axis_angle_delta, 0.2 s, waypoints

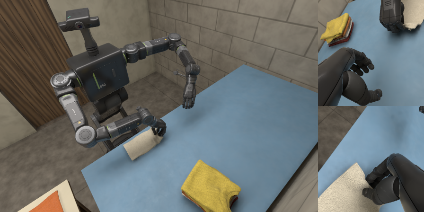R 380 93 831, -2 -19 -98, 11 98 -19, 5, tips 15 32 125, 22 51 126, 3 51 126, -13 48 122, -28 49 109. L 395 334 931, -7 -6 -100, -60 80 0, 46, tips 15 -16 124, 21 -77 125, 4 -78 125, -13 -77 122, -27 -80 109. Base. Camera 956 -282 1712, -59 42 -69, 65 75 -9

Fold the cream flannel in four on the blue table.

right position: 0.0 -0.6 1.7; rotation: 1.00 0.09 -0.02 1.4; gripper: 0.0; thumb: 0.2 2.2 -0.8; index: -0.2 -1.3 -0.5; middle: 0.1 -0.5 -0.3; ring: 0.0 0.0 0.0; little: 0.0 0.0 0.0
left position: 0.0 0.0 0.0; gripper: 4.6; thumb: 0.0 0.1 0.0; little: 0.0 0.0 -0.1
base: 0.0 0.0 0.0
